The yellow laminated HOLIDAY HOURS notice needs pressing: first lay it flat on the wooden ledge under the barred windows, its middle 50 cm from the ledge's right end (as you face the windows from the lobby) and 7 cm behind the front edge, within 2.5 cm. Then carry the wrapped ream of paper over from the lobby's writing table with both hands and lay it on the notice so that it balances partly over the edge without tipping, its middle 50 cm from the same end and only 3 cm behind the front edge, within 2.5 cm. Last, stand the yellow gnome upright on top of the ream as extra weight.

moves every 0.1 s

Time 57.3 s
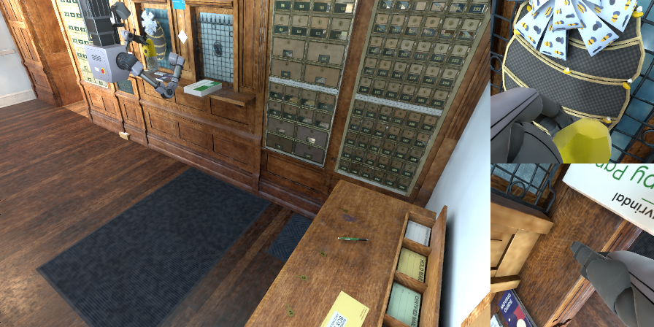C534 R334667887435522573553582523026t555604574i530640601m505650606r480645598l456622585e343695790 L257634978582557502502500400050t516481624i524415626m505417626r486418622l465419609e204675908

B500431499
B500428499
Lt501484497i501503500m500513498r500502500l500502500 B500428500
B500425500
B500423499
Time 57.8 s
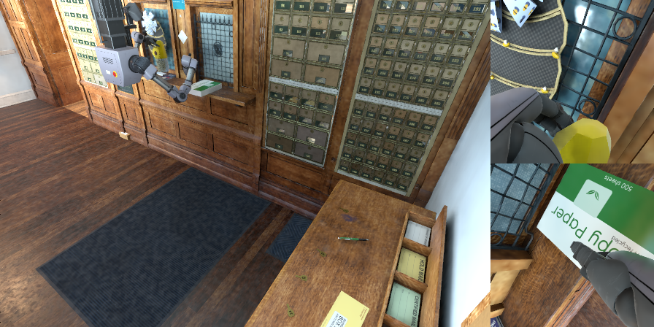C534 R368667864435522573553582523026t555604574i530640601m505650606r480645598l456622585e375695769 L292634955582557502502500400048t515480624i524416626m505418626r486419622l465420609e235675887

B500423499
B500423499
Li501503500m500512497r500502500 B500425499
B500424500
Lt502484497i501503500m500513497r500502500l500501500 B500425500
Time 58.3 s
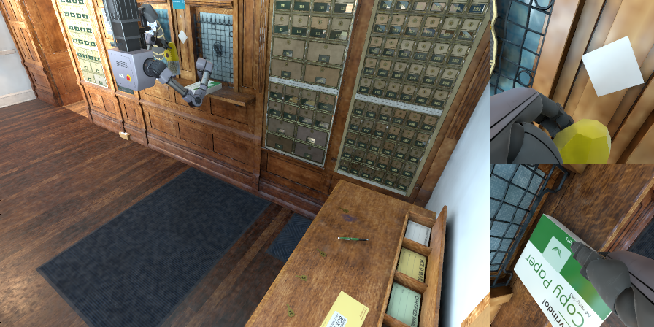C534 R402667841435522573553582523026t555604574i530640601m505650606r480645598l456622585e409695746 L326634932582557502502500400046t515479624i524417626m505418626r486420622l465420609e270675864

B500427499
Li501503499r500502500 B500429499
Li501503499 B500431499
Li501502500 B500434500
Li501502500r500502499 B500437500
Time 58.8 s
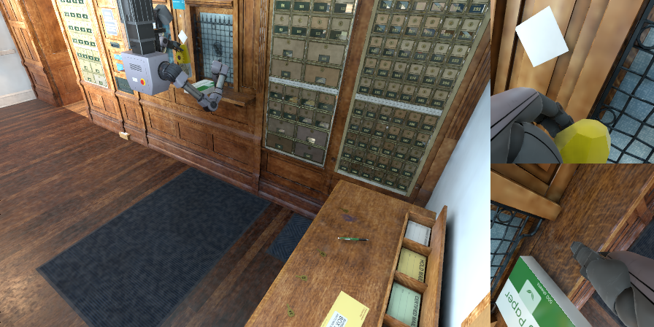C534 R434667819436522573553582523026t555604574i530640601m505650606r480645598l456622585e440695724 L358634911582557501502500400045t515479624i524417626m505419625r486421622l465421609e301675843

Li501502500 B500440499
Li501502500 B500444499
Li501502500 B500447500
Li501502500 B500450500
Li501502500 B500455499
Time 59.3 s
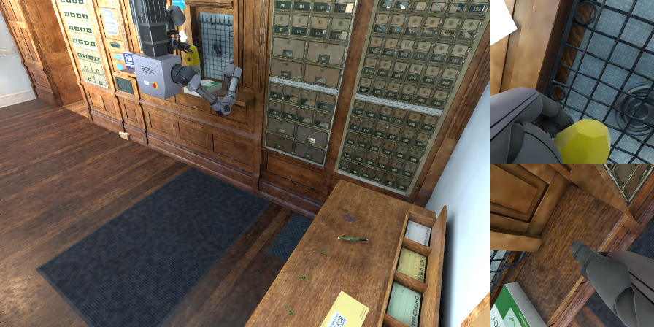C534 R459667802436522574553581523026t555604574i530640601m505650606r480645598l456622585e464695707 L383634894582557501501500400044t516478624i524418626m505419625r486422621l465421609e326675827

Li501502500 B500459499
Li501502500 B500465500
Lt501485496i501502500 B500470500
Li501502500m500512497 B500475500
Li501502500 B500480500
